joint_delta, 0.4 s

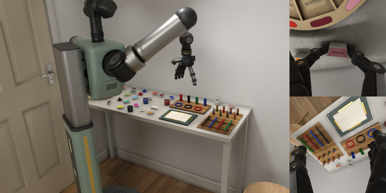R joints 128 23 -120 104 -68 30 78, 518 -113 271, 0 0 -100, 0 100 0, 126, tips 0 -75 145, 23 74 147, 0 74 147, -23 74 147. L joints 68 92 -96 73 -51 12 -8, 380 719 21, 22 -1 -98, -11 99 -3, 37, tips 0 28 145, 23 -100 131, 0 -26 147, -23 -102 130. Torso joints 721. Base. Camera -399 -1347 797, 43 82 -38, 88 -48 -6

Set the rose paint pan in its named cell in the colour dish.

R500501500501500500501500 L515543525556466467570484t500495499i500504504m500508498r500509508 B500500500
